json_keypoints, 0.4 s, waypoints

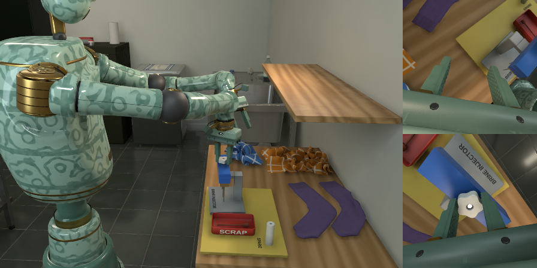R 536 12 185, 0 0 -100, -78 63 0, 34. L 644 178 245, 28 -54 -79, -89 -46 0, 56. Base. Camera 312 -1067 696, 12 93 -35, 99 -13 0
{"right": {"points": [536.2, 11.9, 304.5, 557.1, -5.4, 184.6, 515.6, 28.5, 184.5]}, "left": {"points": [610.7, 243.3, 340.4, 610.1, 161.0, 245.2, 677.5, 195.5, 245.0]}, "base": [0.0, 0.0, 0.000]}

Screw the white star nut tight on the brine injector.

{"right": {"points": [536.1, 12.2, 305.1, 566.3, -4.4, 185.1, 506.1, 28.3, 185.0]}, "left": {"points": [610.5, 243.5, 340.5, 609.9, 161.2, 245.3, 677.2, 195.7, 245.1]}, "base": [-0.1, 0.0, 0.000]}
